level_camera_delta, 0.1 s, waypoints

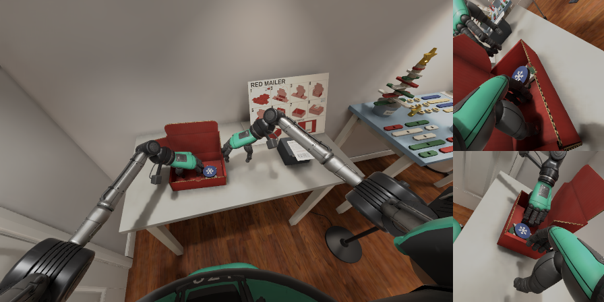R 47 512 410, -3 100 -5, -100 -3 3, 65, tips 15 6 124, 21 86 125, 3 86 125, -13 88 122, -27 88 110. L -148 587 385, -1 99 12, -98 1 -22, 45, tips 15 -16 125, 21 -76 126, 4 -78 125, -13 -78 122, -28 -80 109. Base. Head -8 46. Camera 606, 0 75 66, 100 -1 0

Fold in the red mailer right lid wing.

R488504494499493495501t500499500i500501500m501501500r500500500l500501500 L499516498499500502505t500500499i501490500m500499500l500500500 B499500500 E501500
